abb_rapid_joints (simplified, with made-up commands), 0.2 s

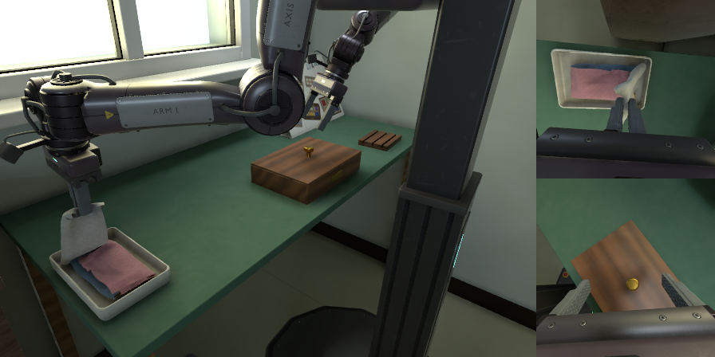R joints 11 80 -69 130 -16 -26 48, 274 -181 184, 27 38 -88, 82 -57 0, 110. L joints 5 1 42 88 -52 -88 95, 416 421 141, 9 -1 -100, 99 -7 9, 8. Torso joints 890. Base. Camera -196 668 482, 53 -72 -45, -81 -59 0
T_ROB_R: MoveAbsJ [11.0,80.2,-69.2,130.0,-16.4,-25.9,48.1], v10, fine, tool0;
T_ROB_R: g_MoveTo 110.0;
T_ROB_L: MoveAbsJ [4.8,0.9,42.4,88.3,-51.7,-88.1,95.2], v10, fine, tool0;
T_ROB_L: g_MoveTo 7.5;
Set_torso [889.9];
Set_base [0.0,0.0,0.0];

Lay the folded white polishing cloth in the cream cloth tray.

T_ROB_L: MoveAbsJ [3.0,0.8,42.9,88.5,-51.7,-88.0,94.8], v150, fine, tool0;
T_ROB_L: g_MoveTo 8.0;
Set_base [-0.1,0.0,0.0];
